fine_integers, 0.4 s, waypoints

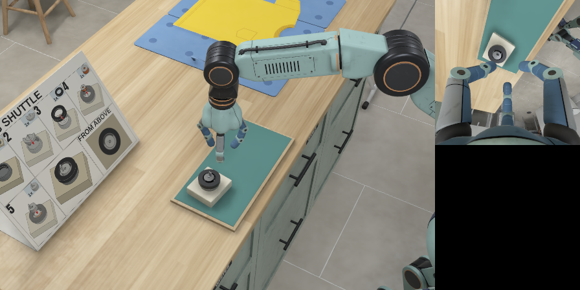R 432 473 173, 0 0 -100, -95 -32 0, 45, tips 0 -31 146, 27 16 146, -27 15 146. Base. Camera -265 991 1126, 55 -40 -74, -59 -81 0
43246,47336,17331,25516,-18298,-26,4541,0,-3053,14624,2658,1574,14615,-2667,1519,14629,0,0,0

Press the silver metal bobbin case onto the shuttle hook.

43939,48317,15842,23278,-21079,-97,2509,0,-1930,14623,1758,974,14615,-1648,963,14629,-3,-3,0
